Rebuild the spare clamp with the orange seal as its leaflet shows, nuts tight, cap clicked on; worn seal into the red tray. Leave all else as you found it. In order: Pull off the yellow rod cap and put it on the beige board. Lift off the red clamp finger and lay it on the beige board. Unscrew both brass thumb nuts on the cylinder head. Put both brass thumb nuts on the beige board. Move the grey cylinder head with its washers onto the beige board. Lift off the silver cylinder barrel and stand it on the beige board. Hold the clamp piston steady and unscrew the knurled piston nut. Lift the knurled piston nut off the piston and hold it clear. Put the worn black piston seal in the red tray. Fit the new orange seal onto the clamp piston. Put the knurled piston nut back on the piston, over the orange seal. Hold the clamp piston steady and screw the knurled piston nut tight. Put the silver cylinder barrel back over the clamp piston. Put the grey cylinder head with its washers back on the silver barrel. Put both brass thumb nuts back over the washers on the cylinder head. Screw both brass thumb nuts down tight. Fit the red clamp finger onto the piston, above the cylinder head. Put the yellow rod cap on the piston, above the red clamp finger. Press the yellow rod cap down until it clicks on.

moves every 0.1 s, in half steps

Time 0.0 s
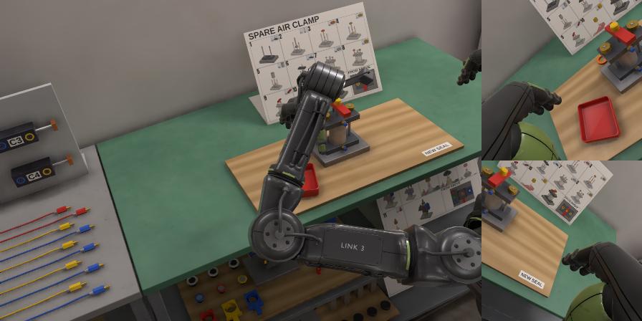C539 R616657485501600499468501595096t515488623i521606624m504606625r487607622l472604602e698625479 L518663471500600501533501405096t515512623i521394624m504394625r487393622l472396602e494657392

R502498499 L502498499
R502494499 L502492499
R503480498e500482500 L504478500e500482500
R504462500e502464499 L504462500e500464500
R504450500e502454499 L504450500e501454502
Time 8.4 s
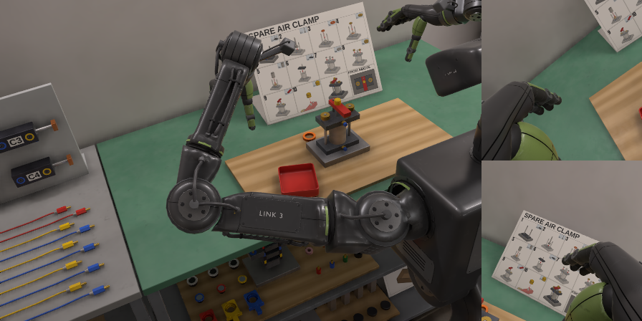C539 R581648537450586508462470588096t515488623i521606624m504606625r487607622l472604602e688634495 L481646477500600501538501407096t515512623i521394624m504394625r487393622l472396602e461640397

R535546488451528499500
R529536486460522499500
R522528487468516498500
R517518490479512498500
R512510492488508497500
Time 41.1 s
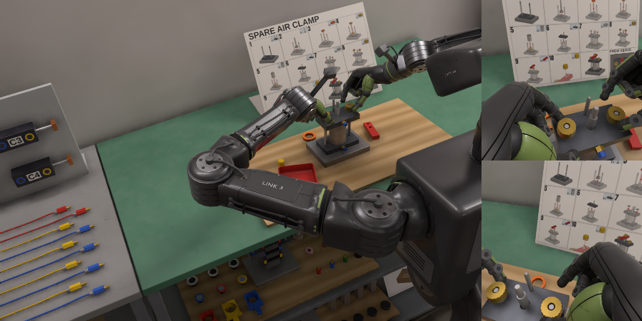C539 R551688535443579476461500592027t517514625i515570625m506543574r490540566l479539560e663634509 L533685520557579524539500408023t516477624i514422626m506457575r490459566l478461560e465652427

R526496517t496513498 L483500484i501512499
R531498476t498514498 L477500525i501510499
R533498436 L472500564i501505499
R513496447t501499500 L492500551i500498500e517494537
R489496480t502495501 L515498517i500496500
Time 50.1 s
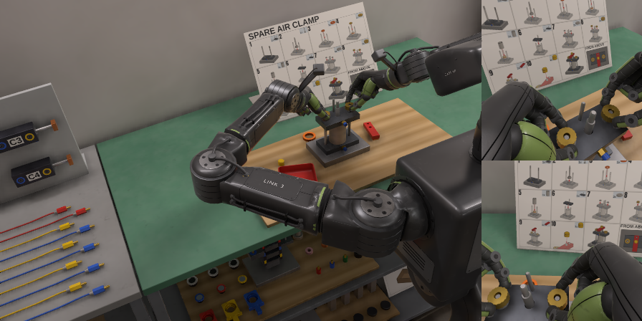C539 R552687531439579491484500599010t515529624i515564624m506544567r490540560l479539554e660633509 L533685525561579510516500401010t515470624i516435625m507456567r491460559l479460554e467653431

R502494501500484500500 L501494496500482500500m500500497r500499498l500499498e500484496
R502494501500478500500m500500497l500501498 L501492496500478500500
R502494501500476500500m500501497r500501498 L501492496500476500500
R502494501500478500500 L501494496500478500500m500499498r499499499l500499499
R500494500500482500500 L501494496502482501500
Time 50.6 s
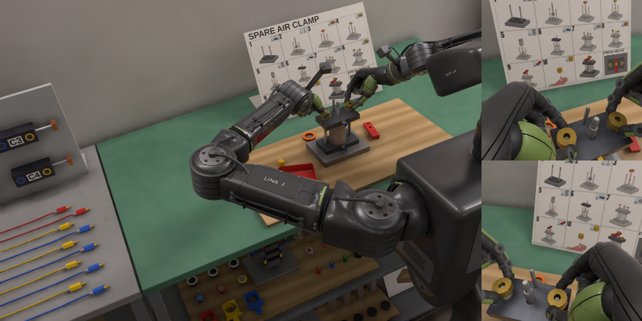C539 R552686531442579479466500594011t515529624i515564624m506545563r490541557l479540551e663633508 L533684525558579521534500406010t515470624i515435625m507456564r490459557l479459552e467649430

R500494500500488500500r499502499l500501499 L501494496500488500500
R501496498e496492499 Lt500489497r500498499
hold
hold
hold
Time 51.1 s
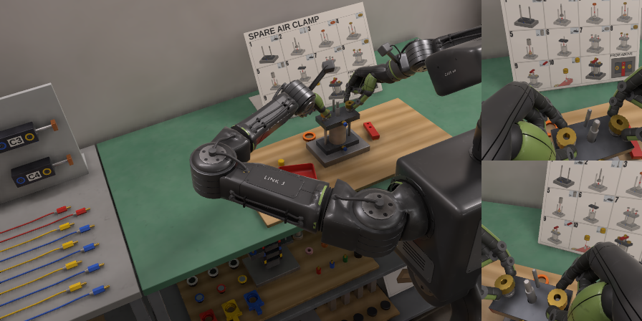C539 R552686532443579476461500592011t515529624i515564624m506545563r490543556l478541551e663631508 L533684525557579524539500408010t515470624i515435625m507455562r490457556l478459551e467649431

hold
R502478494 L504478495
R506464490500498500500 L507464488500502500500
R522486468500488500500 L521488465502512501500
R534522447500476500500 L534528443501522503500e489510478
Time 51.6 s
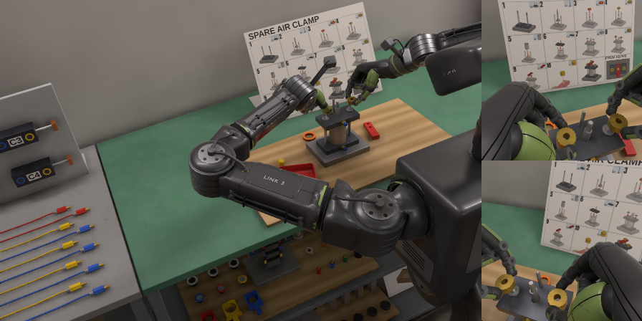C539 R554682528444579474457500591011t515529624i515564624m506545563r490543556l478541551e666630506 L535680521558579522536500407010t514470624i515435625m507455562r490457556l478459551e466648429

R541548437500472500500e544528492 L542552433499526502500e487520478
R541562437499470502500e542532493 L544562434500526500500e489530480
R538570444499470502500e534536496 L541566435500524500500e490534483
R533578451500472500500e523538501 L539570436500524500500e491536485
R525586458500480500500 L534576443500522500500e495542491
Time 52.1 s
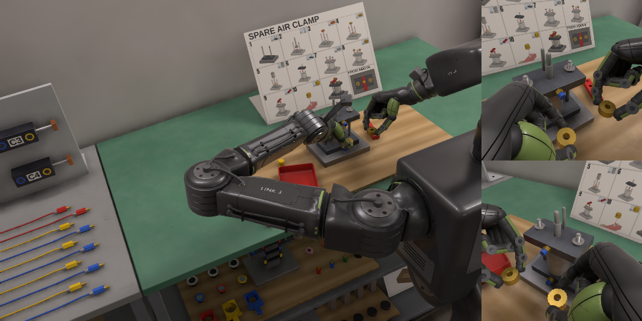C539 R565699513452578460435499576011t515529624i515564624m506545563r490543556l478541551e676639505 L547697503560579509513501401010t514470624i515435625m507455562r490457556l478459551e463655424

R518590471e503530508 L527582455500516500500e498546495
R509574482e503558510 L516572472500510500500e501544498
R504556489 L508560486e500534500
R503538499500500500500 L504540495
R501524498t501508498i501493498 L501528496t502492498i501508498
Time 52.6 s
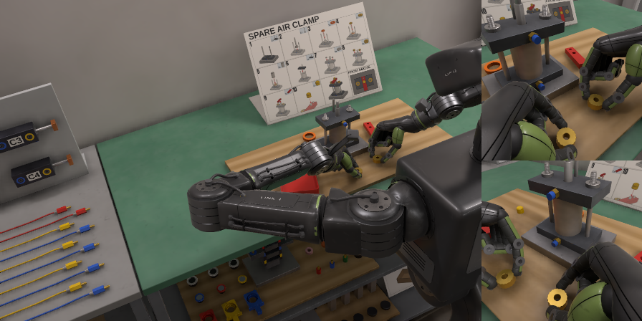C539 R567718508454578458432499573011t515529624i515564624m506545563r490543556l478541551e677652507 L551716497561579504505501400010t514470624i515435625m507455562r490457556l478459551e463666423

R501510498t500503500i500498500 L499512497t500497499i500503499
R501504498t500499500i500501500 Lt500501500i500499500
Rt500497500i500503500 L501500498t500503500i500497500
Rt500495500i500504500 Lt500505500i500495500
L500498500
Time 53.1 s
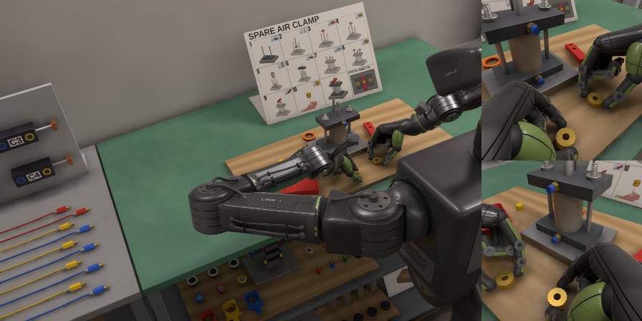C539 R567719508454578458432499573014t516528623i515568625m506545563r490543556l478541551e677654507 L551718497561579504505501400015t514474624i515432625m507455562r490457556l478459551e464667423

R501500498i500501500 Lt500504500i500498500m500501504r500502502l500501502
R501496498t499496501 L501494498t500503500i500499500m500501506r500502506l500502505
R501474498t498495501 L499476497m500500506r500500505l500501504
R501446498 L494456498i500499500m500500506r500501503
R499420497t500499500i500502500m500499505r500499502l500499501 L480446501m499500505r500500502l500500502
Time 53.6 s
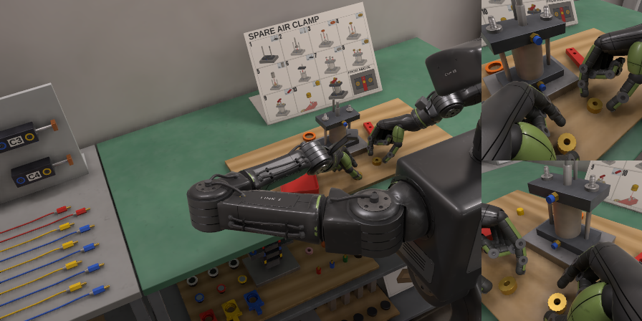C539 R567714509454578458432499573019t515522624i515569625m506545563r490543556l478541551e678650506 L550713497561579504505501400021t514478624i515429625m507456569r490459561l478460555e463664423

R498404495t500499500m500498507r500498506l501498505e511446483 L467444502499498502500t501501500m499501504r500500502
R494398500i500503500m500498508r500499505l500499504 L453444505500498506500m500500502r500500502
R485400505501500498500m500500506r500499503l501499506 L442446505499500508500m500500502r500500502l501500502
R471410512506504490500m500500502r500498504 L435450506500498506500r500500502
R460420518513510479500m500500502l501499504 L431452506500498506500r500500502e495472464
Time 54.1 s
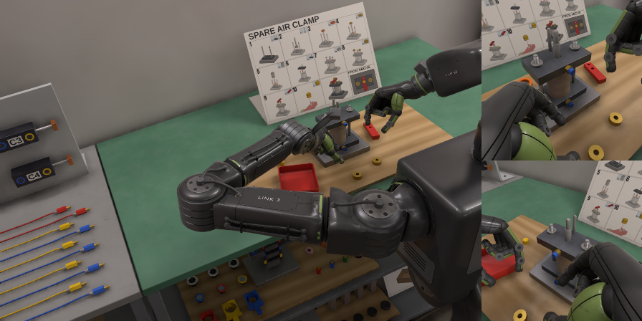C539 R564689510456581461433500574021t515522624i515572625m506543572r490540562l479539557e677635503 L537699498557582504507501400022t515479624i515428625m506457574r490459564l479460558e461654414

R450436523518516471500m500500502l500500502 L431456506499500508500l500500501
R442446526523522464500r500500502e392404495 L431456506499500508500r500501501l500501501
R435454532527524461500m500501501e370406484 L431454506500498506500
R431460537527522461500r500501501e360424478 L433456505500498506500
R432466535527522461500r500501501 L438458505499498508500
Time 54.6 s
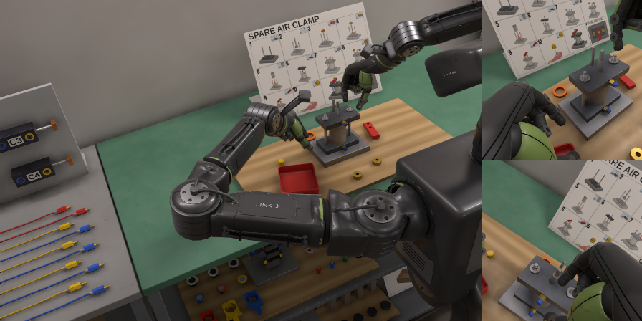C539 R549676520481597485449503586021t515522624i515572625m506543574r490540566l478539559e647612501 L517687500551586504508500400022t515479624i515428625m506457574r490460566l479461560e460650406

R435472532526522463500 L444460505499498508500
R456496523519516475500e400496486 L453466505
R478518513509508489500e449520508 L466474504499500504500
R497518507503502497500e480518511 L486484503
Re493508506
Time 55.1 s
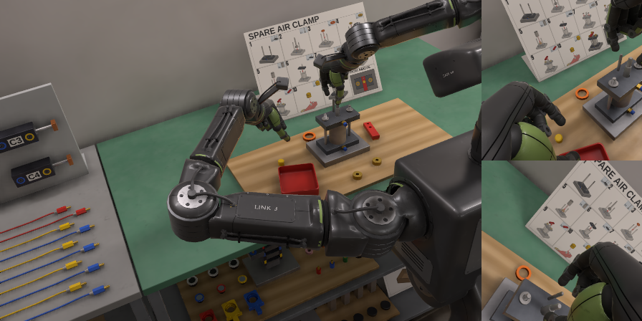C539 R538676526500600500459500591021t515522624i515572625m506543574r490540566l478539559e625610498 L505680502548588504509499400022t515479624i515428625m506457574r490460566l478461560e460649404

hold
hold
hold
Rt500496501i500505502m500500505r500500501
Rt500486502i501515502m499505523r500496511l501499504
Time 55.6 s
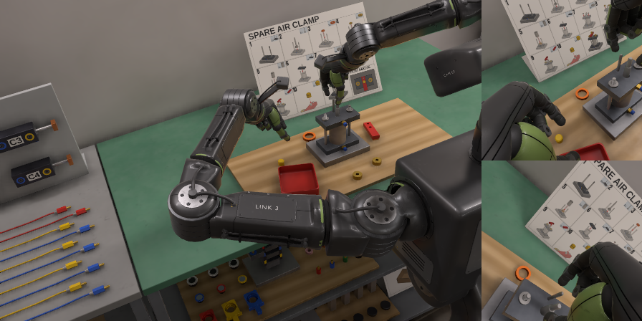C539 R538676526500600500459500591023t515521624i515574625m506543575r490540566l478539559e625611498 L505680502547588504509500400022t515479624i515428625m506457574r490460566l478461560e460649404

Rt500475501i501524501m498528544r498511540l501500525
Rt501472498i506526498m497552543r497547553l497523546
Rt501480497i505518497m499551526r497565540l492558539
Ri504508498m500536507r500548515l492562516
Rm501517500r501523499l496537498
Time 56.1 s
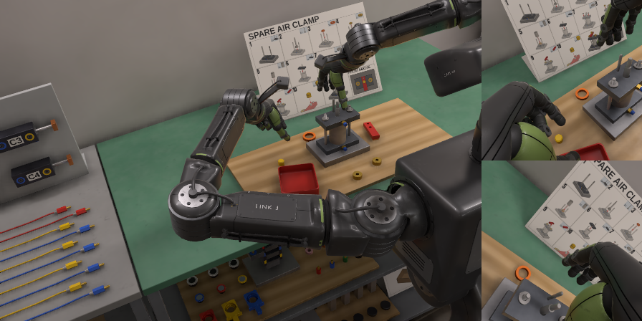C539 R538676526500600500459500591096t515489623i521605624m504599626r487596624l472589609e625611499 L505680502547588504509500400022t515479624i515428625m506457574r490460566l478461560e460649404

Rr500511498l500513495
Rl501506497
Rm500501500 Li500499501
Lt500506502i500492502m500500508r500501503
Lt500517502i502483502m499491529r499502518l501502510
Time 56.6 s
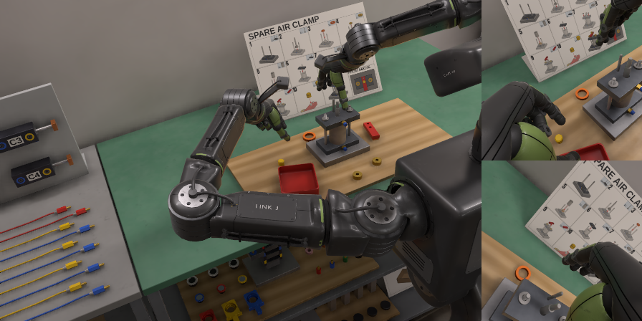C539 R538676526500600500459500591096t516488623i521606624m504607625r487607622l472604602e625611499 L505680502547588504509500400024t515480624i515425626m506457576r490460567l479461560e460649404

Lt500527500i502474499m498465545r497481546l500495533
Lt500526497i502476497m498443539r497443551l496466547
Lt500517497i502484497m499455521r498439534l490438532
Lt500508498i503493498m500473503r500453508l493446510
Li503498500m500487500r501482498l498470495
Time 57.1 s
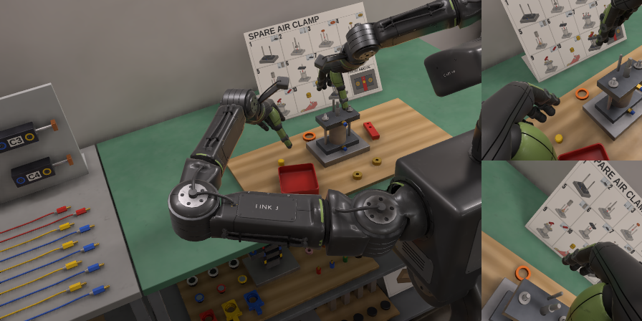C539 R538676526500600500459500591096t515488623i521606624m504607625r487607622l472604602e625611499 L505680502547588504509500400096t515511623i519394624m504402626r487402623l471408608e460649404

Lr500491498l501488495
hold
Lr500498500l500496498
R503502499t500513502i500494502m500493500r500493500l500495503 Lt500488502i500510502m500507500r500508500l500504502
R503520499t500517502i500488501m500488500r500488500l500491505 Lt500483502i500516502m500512500r500513500l500508504
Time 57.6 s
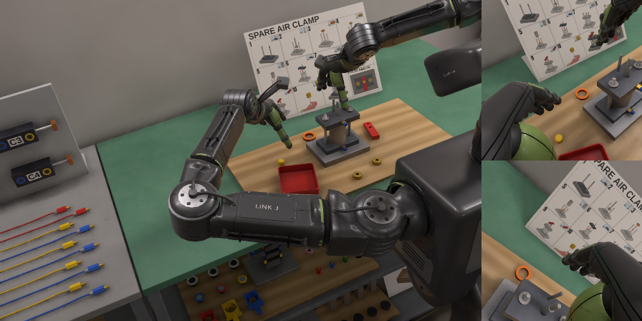C539 R538676526500600500459500591096t515490623i521605625m504605625r487605622l472603603e625611499 L505680502547588504509500400096t515509624i521397625m504395625r488395622l472397603e460649404

R502536501i500488501m500488500r500488500l500491505 Lt500485501i500514501m500511500r500512500
R502540501t500504500i500490499m500489500r500490500l500495502 Lt500491500i500509500m500512500r500512500l500506503
R502538501t499502500i500497500m500495500r500495500l500496502e492524514 Lt500498500i500499500m500502500r500506500l501506502
R503536499i500501500m499500500r500497500e494532519 Lt501482499i500508500m500506500r500505500l501507502
R503534499t500512500i500496501m500499500e495528517 Lt500495500i500501500m500501500
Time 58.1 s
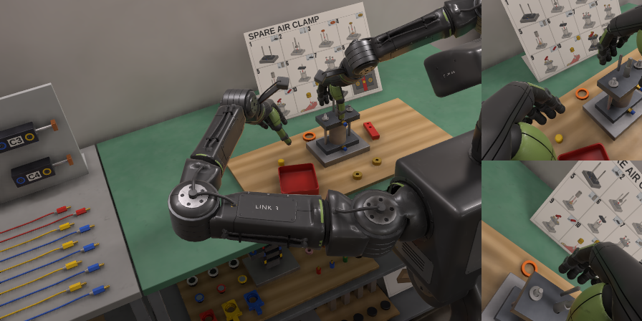C539 R538687526500600500459500591072t515504625i521591626m504591625r487591622l472592608e624616502 L505680502547588504509500400066t515491625i521411626m504409626r488412621l473409608e460649404

R503532499t500499500i500501500m500499500 Lt501481498i500510500m500507500
R503528499t501513499i500493500m500494499 L503498499t499509500i500499500m500502500
R503516499t500495499i500500499m500499500 Li500499499
hold
Rt500492500
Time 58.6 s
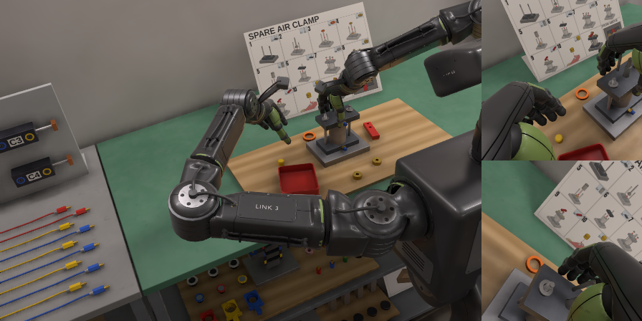C539 R538693526500600500459500591066t515508624i521588625m504589625r487590622l472592608e623620504 L505680502547588504509500400063t515492625i521415625m504414626r488413621l473411609e460649404

Rt500508500i500493500m500492500r500493500l500492501
Rt500513500i500487500m500488500r500488500l500486501
Ri500488500m500488500r500488500l500487500
Rt500498500i500496500m500491500r500488500l500490500
R503498499501500498500t501516498i500493499m500497499r500498500l501500500
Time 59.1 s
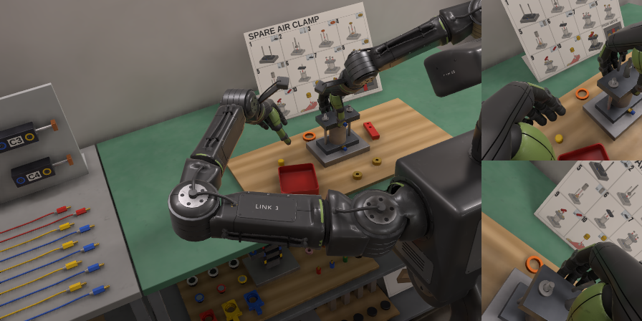C539 R538693526500600500459500591054t515510625i521580625m504579626r487579622l472576609e623620504 L505680502547588504509500400064t514493625i521414625m504413626r488413621l473411609e460649404

Rt502535493i500486498m500495498r500497499l500502500
Rt504547486i500481496m500492497r501495499
Rt503543487i499479496m500490497r501495499
Rt503544486i499475495m500486497l500498500
hold
hold
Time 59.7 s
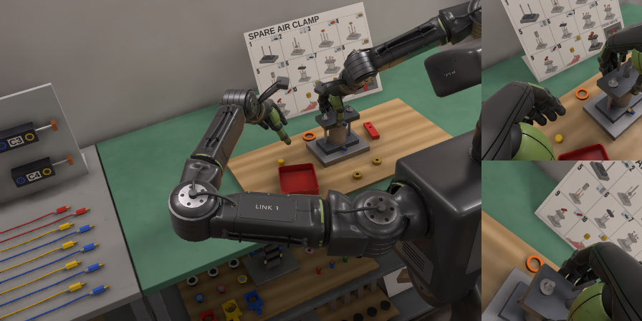C539 R538693526501600500459500591051t516514625i520580625m504580625r488580622l472576609e623619504 L505680502547588504509500400064t514493625i521414625m504413626r488413621l473411609e460649404

Rm501486497
hold
L504498500
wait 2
R503494499
R503480499
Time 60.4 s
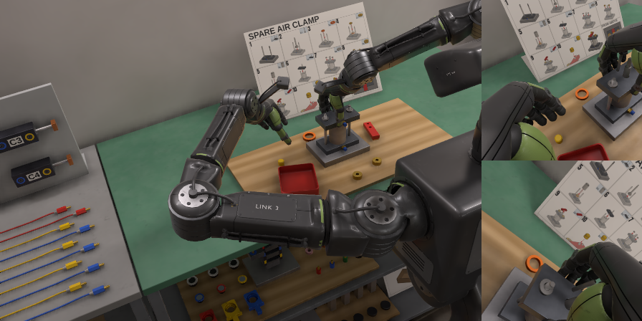C539 R538693526501600500459501591051t516514625i521580625m504580626r488580622l472576609e623619504 L505680502547588504509500400064t514493625i521414625m504413626r488413621l473411609e460649404

R503464499
R503454499
R503452499
R503452499
R503450497e504480489
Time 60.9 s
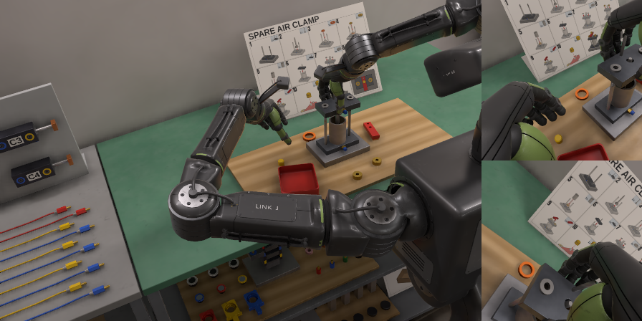C539 R538682526501600500459500591051t516514625i521580625m504580626r488580622l472576609e625616502 L505680502547588504509500400064t514493625i521414625m504413626r488413621l473411609e460649404

R503448497t501543486e505480487
R512452496e513482490 L503498499
R544470492e541486495
R576490488e571488501 L508496501501498503500
R595512484e585496502 L529496514499494508500
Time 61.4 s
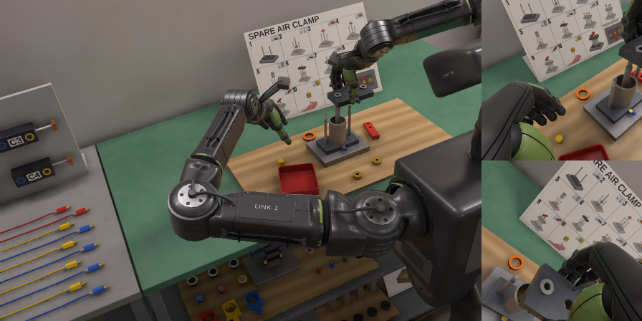C539 R549675524500600500459500591051t516514625i521580625m504580626r488580622l472576609e634611500 L506680502546589505510500401064t514493625i521414625m504413626r488413621l473411609e460648404

R599524484e587502503 L550496531496490516500
R599532484e586508500 L570498546494486526500
R594534486e582514499 L585498556494482530500
R590548487e576522498 L593498559494480532500
R579560487e561530503 L592496561494480532500
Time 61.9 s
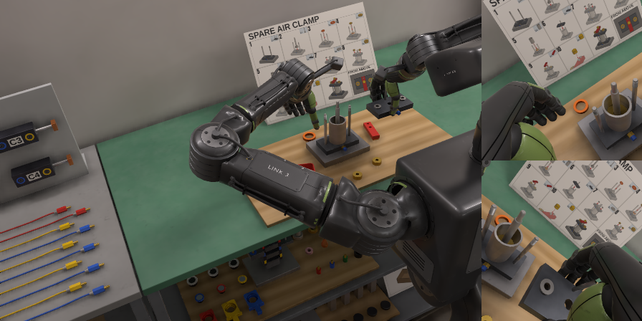C539 R574686521500600500459500591051t515514625i520580625m504580626r488580622l472576609e658615500 L526680517522597504525498403064t514493625i521414625m504413626r488413621l473411609e469636428

R558576489e538538513 L592498561494480532500
R537588493e513542520 L587498557494480530500
R519598497499500497500e491548529 L572498546495484524500
R505594498e483560536 L552498532495488517500
R499576497e488566534 L526498515498494510500
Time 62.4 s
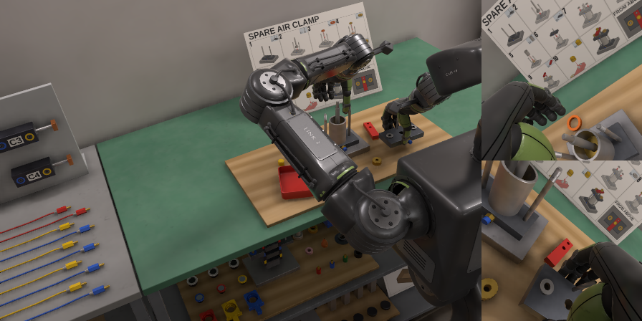C539 R582711520501600499459501591051t515514625i520580625m504580626r488580622l472576609e661627507 L544680529500600499540499408064t514493625i521414625m504413626r488413621l473411609e495625454

R497556497
R497536497
R500524496t500534492i500481497m500489498r500496499
R501512498t500512499i500494500m500496500r500499500
Rt500499500i500501500m500501500r500501500l500501500
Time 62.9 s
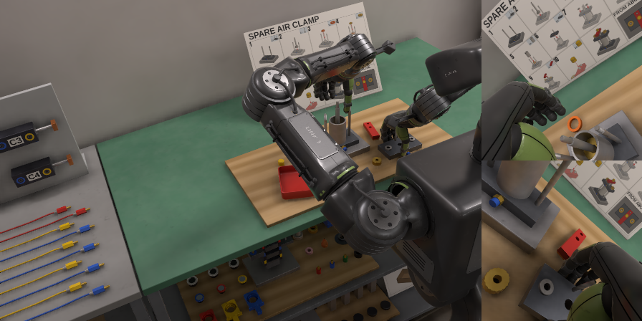C539 R581719520501600500459500591053t515512625i521581625m504581626r487580622l472576609e660636511 L544680529500600500539500408064t514493625i521414625m504413626r488413621l473411609e497624455

Rt500497500i500503500m500503500r500503500l500504500
R501502498t500496500i500505500m500505500r500505500l500506500
Rt500487499i500514500m500513500r500512500l501513500
Rt500490499i500509500m500511499r500508500
Rt500495499i500502499m500510499
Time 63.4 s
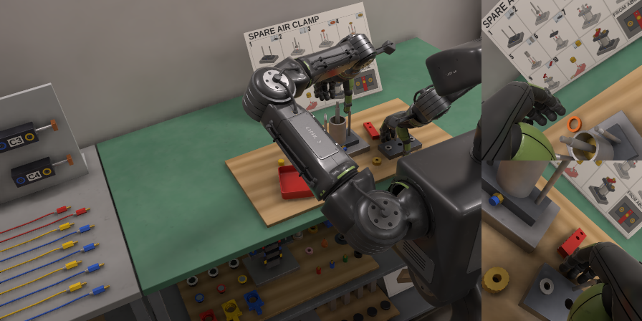C539 R582719520501600500459501591077t515501624i521593626m504593625r487591622l473589609e660636511 L544680529500600500539500408064t514493625i521414625m504413626r488413621l473411609e497624455

Rt500501500m500503499l500503499
Rt500502500i500498500m500498500 L497498497
R496498499m500496500
Rt500501500 L498498495
R499498497
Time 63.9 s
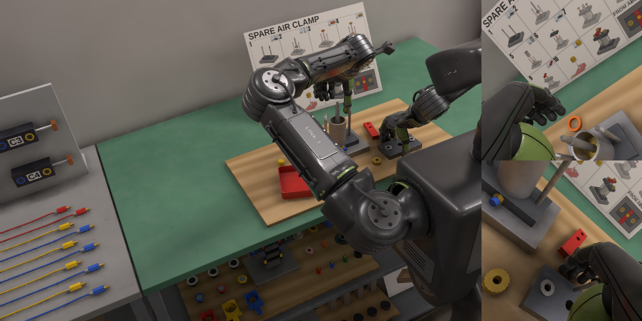C539 R581720520501600500459501591073t515503624i521590625m504591625r487591622l472592608e659636511 L544680529500600500539500408064t514493625i521414625m504413626r488413621l473411609e497624454

hold
hold
R501474498 L501516498
R500448500499500502500 L501536496
R503434508496500511500e544474477 L501550496e498518510
R508436518490500524500e570490470 L501550496e500518511
